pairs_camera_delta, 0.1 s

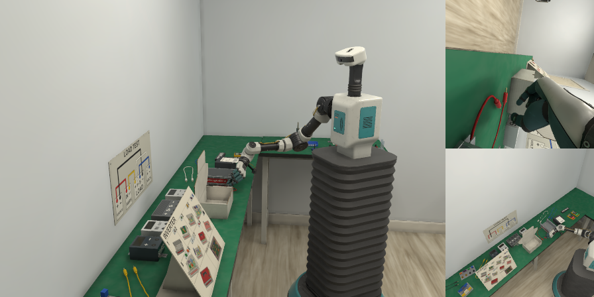R 40 194 2292, -77 62 -13, 34 23 -91, 8, tips 15 30 124, 15 63 126, 6 44 75, -10 40 67, -21 39 60. Base. Camera 920, -1 -96 -30

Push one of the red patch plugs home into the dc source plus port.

position x=+0 y=+1 z=+0 rotation rx=+0.0 ry=+0.1 rz=-0.1 grip=-1 thumb thumb_x=+0 thumb_y=+0 thumb_z=+0 index index_x=-1 index_y=+1 index_z=+0 middle middle_x=+0 middle_y=+1 middle_z=+0 ring ring_x=+0 ring_y=+0 ring_z=+0 little little_x=+0 little_y=-1 little_z=-1 | base forward=+0 left=+0 turn_left=+0.0
